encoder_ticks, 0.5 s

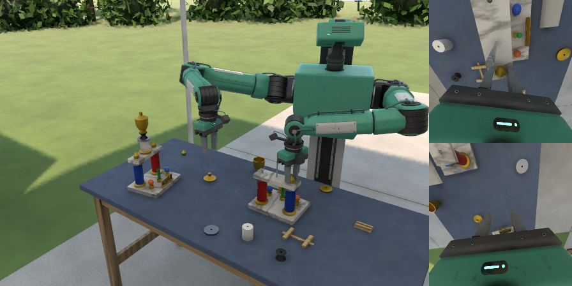R joints 122 64 -115 101 -77 91 -37, 559 -416 273, 0 0 -100, 94 -33 0, 44. L joints 97 4 -98 90 98 -83 -42, 524 -108 173, -1 0 -100, -80 60 1, 31. Torso joints 538. Base. Camera 1739 16 869, -86 -30 -42, -32 95 -3
3432,2780,739,3195,1177,3088,1625,44,3154,2094,938,3067,3159,1104,1567,31,538,0,0,2048

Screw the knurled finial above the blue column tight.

3432,2780,739,3194,1177,3088,1624,44,3175,2091,915,3070,3174,1126,2254,31,538,0,0,2048
